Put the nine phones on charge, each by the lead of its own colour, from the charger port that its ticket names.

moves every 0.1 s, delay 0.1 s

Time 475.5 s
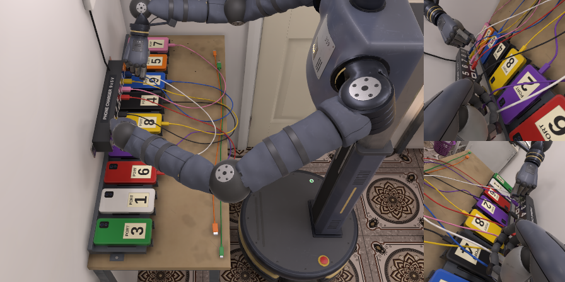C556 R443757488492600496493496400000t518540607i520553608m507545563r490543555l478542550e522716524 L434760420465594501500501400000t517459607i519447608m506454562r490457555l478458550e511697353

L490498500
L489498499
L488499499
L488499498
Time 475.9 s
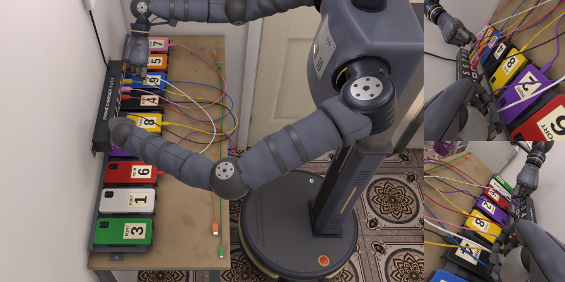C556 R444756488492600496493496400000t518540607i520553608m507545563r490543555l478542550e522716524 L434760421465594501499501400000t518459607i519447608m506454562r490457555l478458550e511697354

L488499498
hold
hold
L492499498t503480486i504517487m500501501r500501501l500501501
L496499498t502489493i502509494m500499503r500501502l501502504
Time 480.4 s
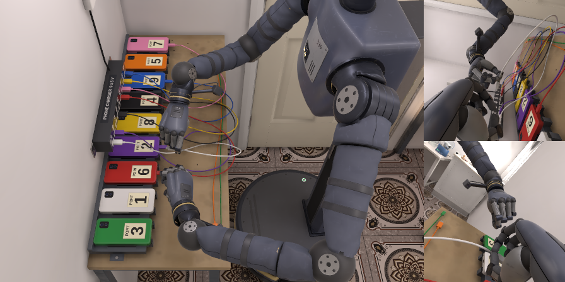C556 R477750407490591460489459409000t518540607i520553608m507545563r490543555l478542550e533740505 L471750382440562550475546414000t517464606i518442608m506457574r490460566l479461560e562709313

B507500516
B506500515
B506500514
B506500512
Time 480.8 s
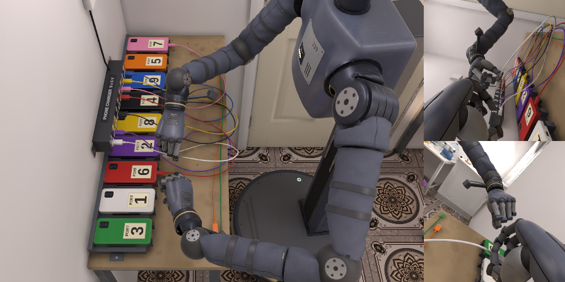C556 R476750401492591460493459409000t518540607i520553608m507545563r490543555l478542550e526740501 L471750376438562548479546413000t517464606i518442608m506457574r490460566l479461560e565709311

B505500510
B503500507
B502500505
B501500503
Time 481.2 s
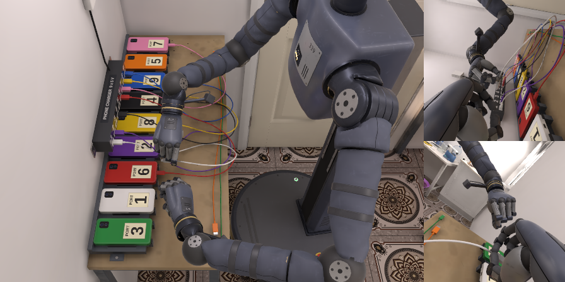C556 R475750398493591460496459409000t518540607i520553608m507545563r490543555l478542550e522740499 L471750373436562546482546413000t517464606i518442608m506457574r490460566l479461560e567709310

B501500503
B502500505
B504500509
B506500513
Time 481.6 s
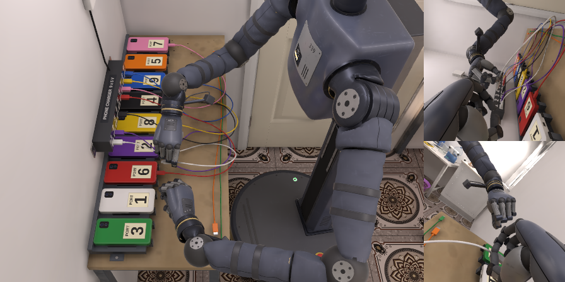C556 R475750396494591459497459409000t518540607i520553608m507545563r490543555l478542550e521740498 L471750371436562545483546413000t517464606i518442608m506457574r490460566l479461560e568709310

B507500514
B506500512
B504500509
hold
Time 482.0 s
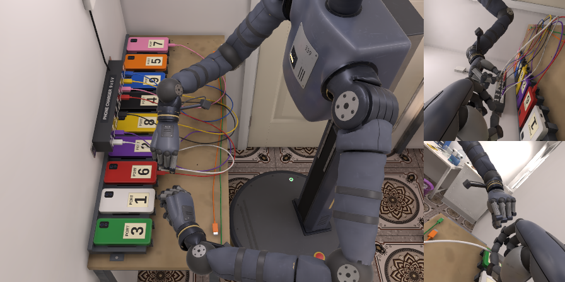C556 R474750391495591459501459409000t518540607i520553608m507545563r490543555l478542550e516740495 L471750366434562543486546412000t517464606i518442608m506457574r490460566l479461560e570709308

hold
hold
hold
hold
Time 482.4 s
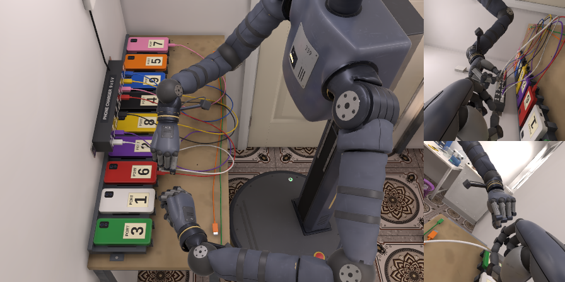C556 R474750391495591459501459409000t518540607i520553608m507545563r490543555l478542550e515740494 L471750366434562542487546412000t517464606i518442608m506457574r490460566l479461560e571709308

R500506498t501510494i501491494e497498503 L492500498
R501514495t501508495i501492495e495496506 L482500497e487511509
R501526492t500506496i500494496e500500501 L470502495
R502535489t500505497i500495497r500500501l500500501e501501498 L461507493
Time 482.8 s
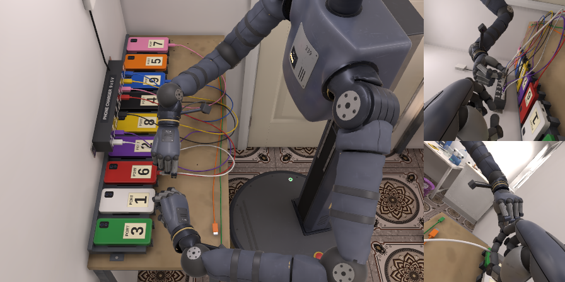C556 R474755389495591459501459409000t518540607i520553609m507545563r490543555l478542550e514739496 L466750365434562542486546412000t517464606i518442608m506457574r490460566l479461560e568711310

R502540488i500496498m500500501e500500497 L459517492
R499541489t500504498m500500502r500499502l501499502e502502492 L461528492
R497539491m500499503r500499502l501499502 L466534493
R495535494i500496498m500499503r500499503l501499502 L471535494
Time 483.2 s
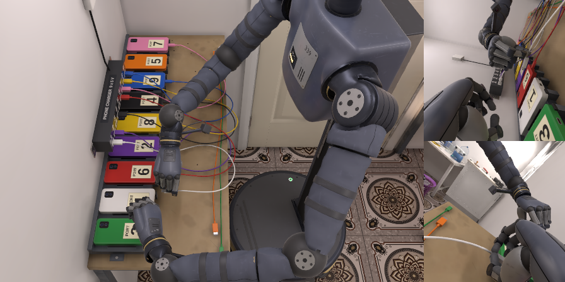C556 R474772384496591459501459409000t518540607i519553609m507545564r490542557l478541552e515739493 L448759361434562543486546412000t517464606i518442608m506457574r490460566l479461560e551717319

R492526497m500500503l500499502 L479528496
R490518499m500500502 L486518497
R492509499 L493509497
R495504500
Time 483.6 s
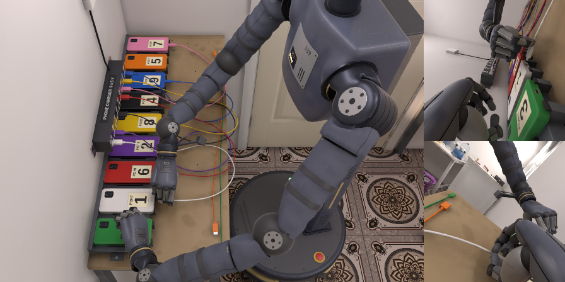C556 R470783383496591459501459409000t517540607i519553609m507544567r490542560l478540554e515740488 L440770360434562543486546412000t517464606i518442608m506457574r490460566l479461560e536719332

R498501500l501500501
hold
Rr500499501
hold
R500500500501500500500
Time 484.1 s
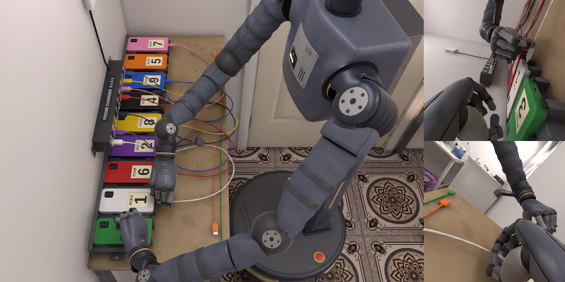C556 R470784383495591459501459409000t517540607i519553609m507544568r490542560l479540555e515740487 L440770359434562542487546412000t517464606i518442608m506457574r490460566l479461560e535719333

R500500500504500500500
R500499499508501500500
R501499499512501500500
R500499499516500500500
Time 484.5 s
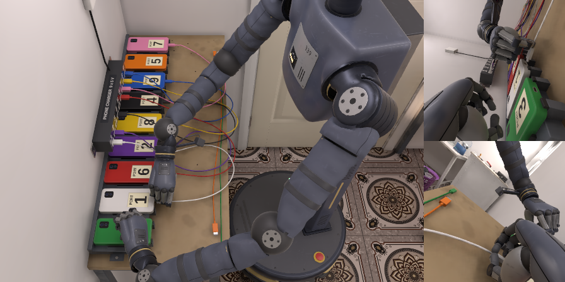C556 R469784383495594465501465406000t517540607i519553609m507544568r490541561l479540555e513739487 L440770359434562542487546412000t517464606i518442608m506457574r490460566l479461560e535719333

R500498498518501500500
R500499498518501500500
R500499499517501500500
R500499499517501500500
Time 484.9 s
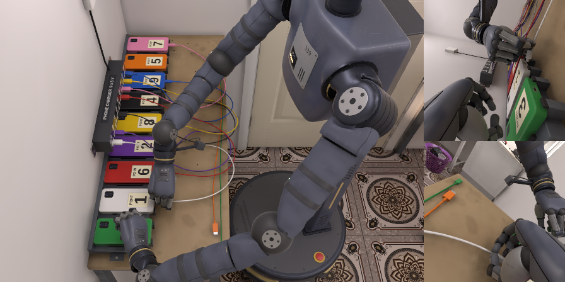C556 R470784383495599490500490401000t517540607i519553609m507544568r490541561l479540555e507734481 L440770359434562542487546412000t517464606i518442608m506457574r490460566l479461560e535719333

R500500499514500500500
R500500500510500500500
hold
R500499500502500500500
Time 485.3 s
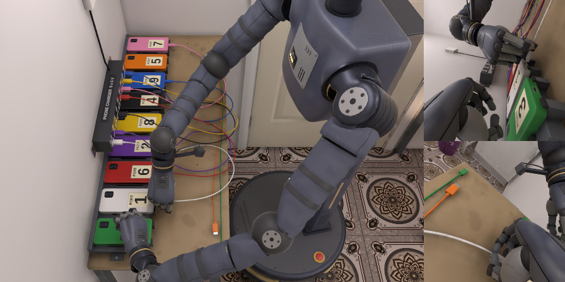C556 R469784384495599511499511401000t517540607i519553609m507544568r490541561l479540555e504729474 L440770359434562542487546412000t517464606i518442608m506457574r490460566l479461560e535719333

hold
hold
hold
Rt501505497i501495497m500500501
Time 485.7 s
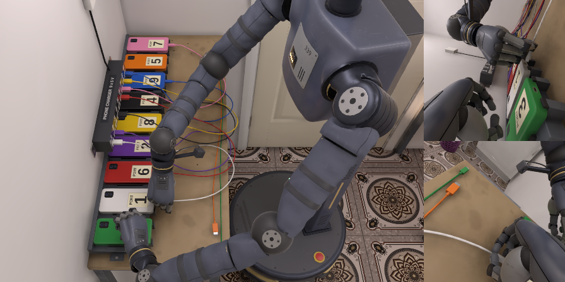C556 R469783384495599513499513401000t517540607i519553609m507544568r490541561l479540555e503729473 L440770359434562542487546412000t517464606i518442608m506457574r490460566l479461560e535719333

Rt502509495i502492495
Rt502513492i503488492m500500499r500501498l500501499
Rt502514491i502487491m500500497l500501498
Rr500501497
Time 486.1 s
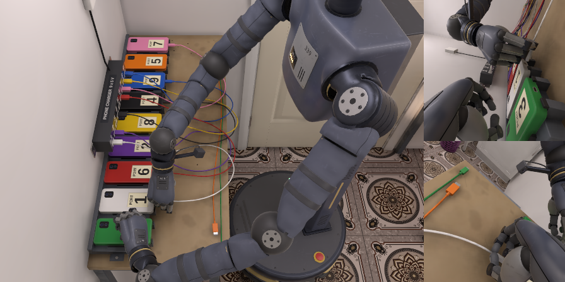C556 R469783384495599513499513401000t517540607i519553609m507544567r490542560l479541554e503729473 L440770359434562542487546412000t517464606i518442608m506457574r490460566l479461560e535719333

Rt502514491m500500497l500501498
Rm500501498r499501498l500501498
Rm500501498r499501498
hold
R500500500499500500500
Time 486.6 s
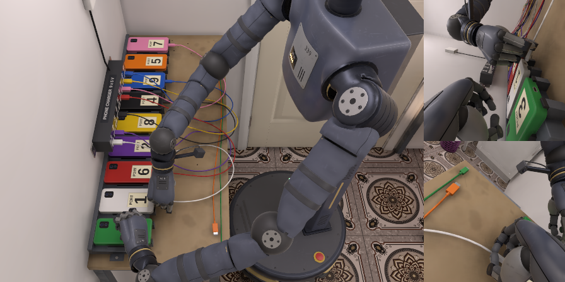C556 R469783384495599513499513401000t518541607i519553608m507545564r490543557l478542552e503729473 L440770359434562542487546412000t517464606i518442608m506457574r490460566l479461560e535719333

R500500501496500500500
R500500501492500500500
R500499502487500500500
R500499503483500501500
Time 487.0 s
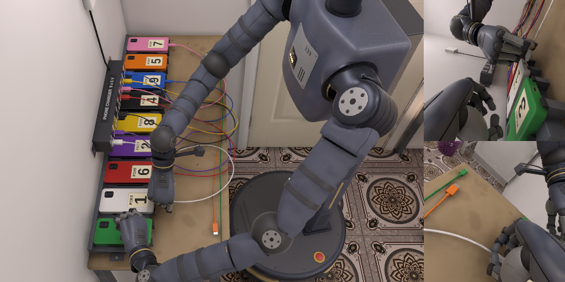C556 R469784384495600506499506400000t518541607i519553608m507545563r490543556l478542551e504730475 L440770359434562542487546412000t517464606i518442608m506457574r490460566l479461560e535719333

R500500503481499501500t502515490i503486490
R500500502481499500500
R500500502481499500500
R500501502481499501500t502514491i503487491
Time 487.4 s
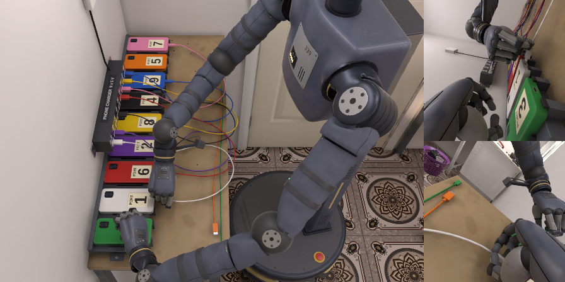C556 R469783384495598479500479402000t517541607i519553608m507545563r490543556l478542551e510736485 L440770360434562542487546412000t517464606i518442608m506457574r490460566l479461560e535719333

R499501502481500501500t502515490i503486490
R499501502482500501500t502514491i503487491
R500501502485500501500
R500501501490500500500
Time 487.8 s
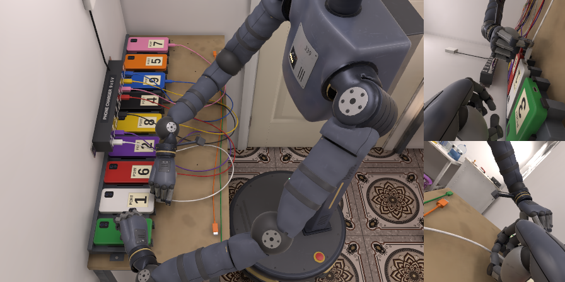C556 R469783383494588453501453412000t517541607i519553608m507545563r490543556l478542551e517741489 L440770359434562542487546412000t517464606i518442608m506457574r490460566l479461560e535719333

R500500500495500500500
hold
hold
hold
